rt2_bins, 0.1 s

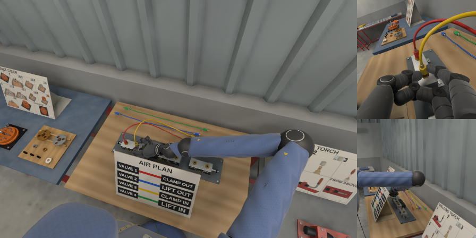R 526 251 94, 3 84 -54, 93 -23 -30, 0, tips 0 2 167, 15 31 178, -15 -24 120. Base. Camera 195 -134 1063, 52 19 -84, 33 -94 -1

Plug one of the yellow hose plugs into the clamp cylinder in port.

0 128 128 126 128 128 128 254 128 128 128 128 128 128 128 128 128 128 128 128
